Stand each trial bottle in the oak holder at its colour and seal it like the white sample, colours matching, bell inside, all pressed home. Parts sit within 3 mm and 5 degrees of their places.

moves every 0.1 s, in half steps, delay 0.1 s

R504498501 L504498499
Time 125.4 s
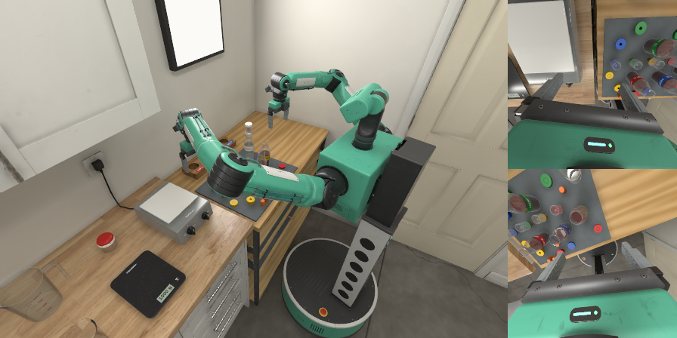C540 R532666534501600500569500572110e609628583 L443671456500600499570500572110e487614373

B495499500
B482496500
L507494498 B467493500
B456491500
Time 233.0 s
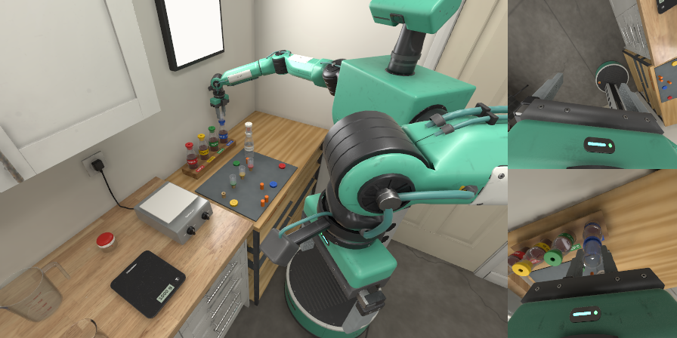C540 R450687591500600500564500577033e539603581 L528595292501600500470500595110e622538291

R502500499500500500517
hold
hold
R504496499
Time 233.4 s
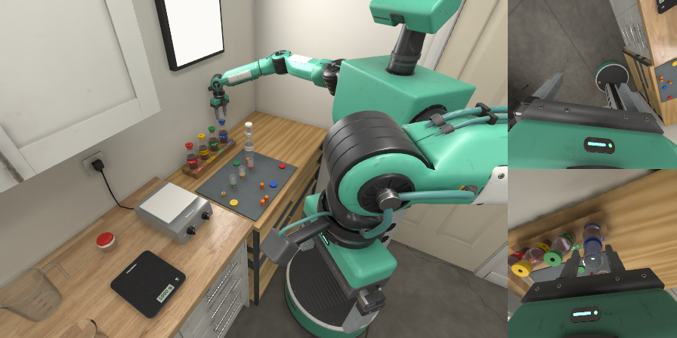C540 R450687591500600500564500577050e539603581 L528595292501600500470500595110e622538291

R504492499
R504474499
R504454495
R507436477
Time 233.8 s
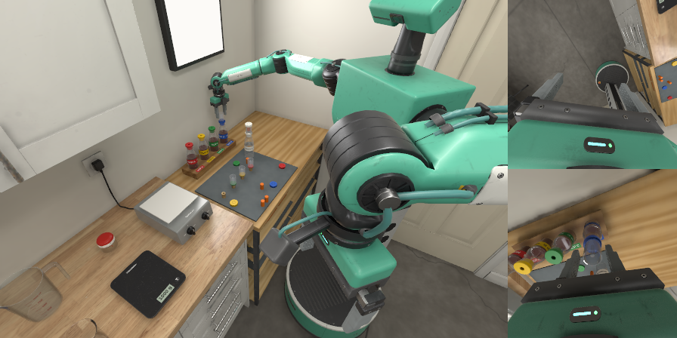C540 R451684591500600500564500577050e540603582 L528595292501600500470501595110e622538291

R513432456
R519454428
R523484407
R524506395
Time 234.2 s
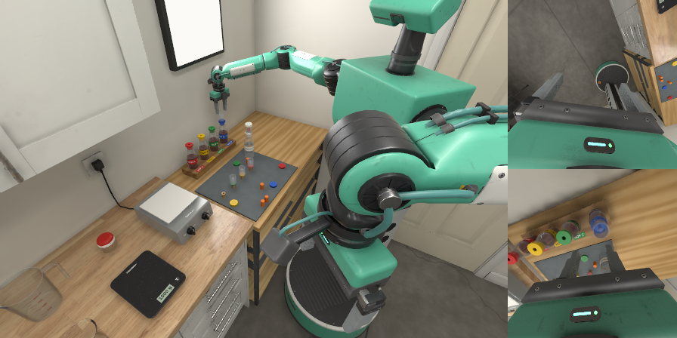C540 R454673576500600500564500577050e545598584 L528595292501600500470500595110e622538291

R524514395
R526520397
R526524397
R526526397
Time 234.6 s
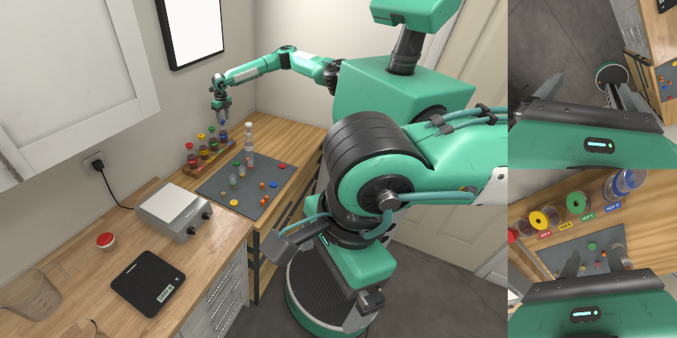C540 R458677556500600500564500577050e545598584 L528595292501600500470500595110e621538291

R525528399
R525530399
R525532401
R523534400e463524477
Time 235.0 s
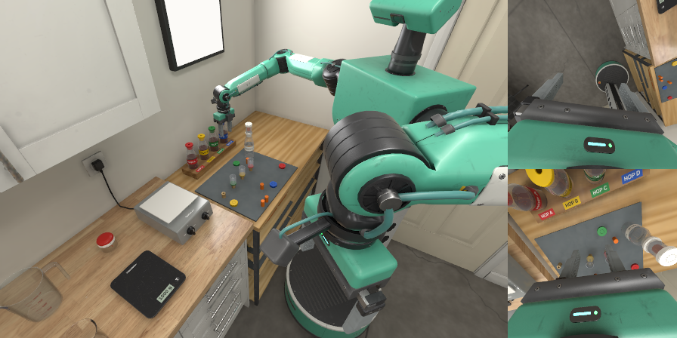C540 R463684534500600500564500577050e541602582 L528595292501600500470500595110e621538291

R523538400
R521538404
R523542405
R525546407
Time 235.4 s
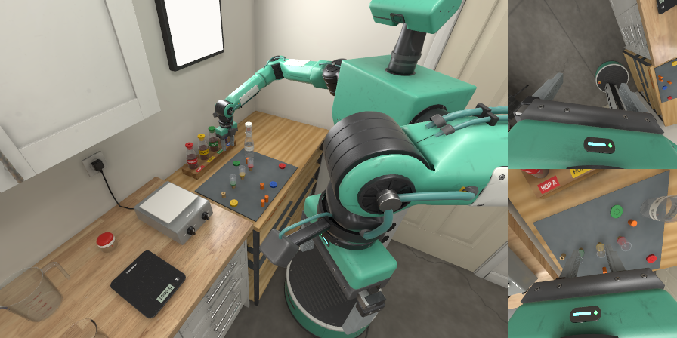C540 R468693510500600500564500577050e530611575 L528595292501600500470500595110e622538291

R524550409
R519554418
R518558430
R513552456
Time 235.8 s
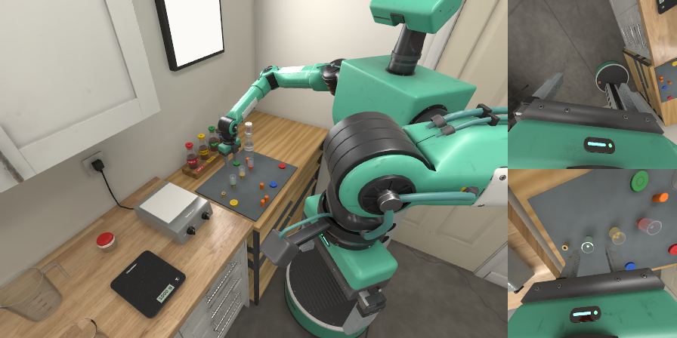C540 R473706492501600500564500577050e523621565 L528595292501600500470500595110e622538291

R506540479
R504520493
R502504499
hold
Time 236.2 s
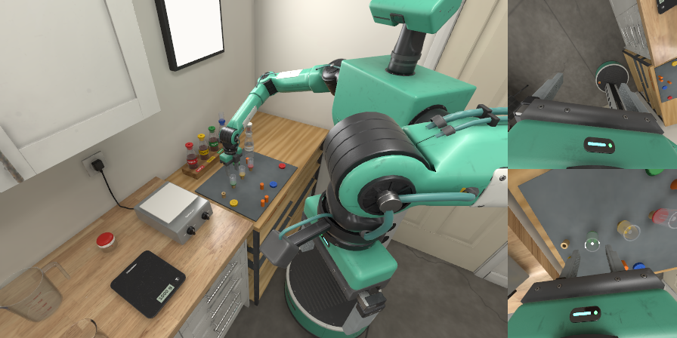C540 R474711489500600500564500577050e521624563 L528595292501600500470500595110e622538291

hold
hold
hold
R501498502
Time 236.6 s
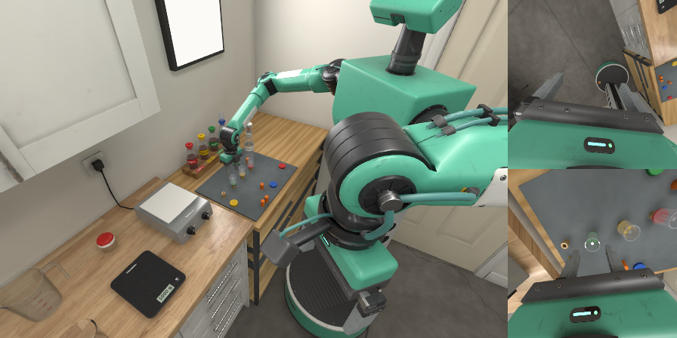C540 R473711489500600500564500577050e521624563 L528595292501600500470500595110e622538291

R501498504
hold
hold
hold
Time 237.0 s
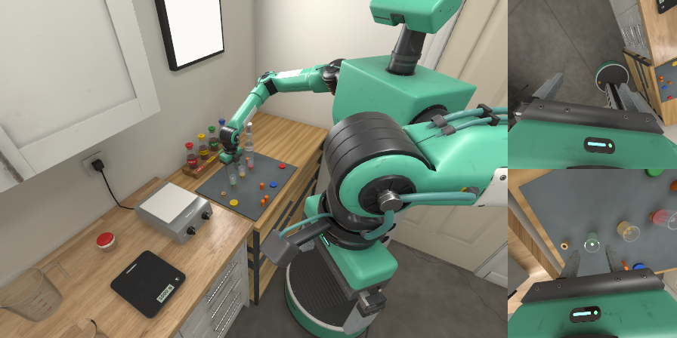C540 R473711489500600500564500577050e521624563 L528595292501600500470500595110e622538291

R502516501
R502536499
R502548499e492516485
R502552501
